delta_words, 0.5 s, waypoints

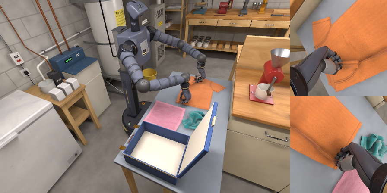R 226 825 916, -47 85 24, 76 53 -38, 2, tips 15 41 123, 21 57 124, 4 59 125, -13 54 121, -28 56 109. L 405 820 1159, -47 85 24, -76 -53 38, 0, tips 16 -41 123, 21 -57 125, 4 -56 125, -12 -53 121, -27 -55 109. Base. Camera 854, -6 64 77, 100 9 0

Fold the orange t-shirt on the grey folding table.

R right 4 near 2 tipnear 2 tipright 3 close 2t500502499i500499500m500500500r500500500l500501500 L right 4 near 2 tipnear 2 tipright 3 open 2t500503501i500499500m500498500r500495500l500495500 B500500500
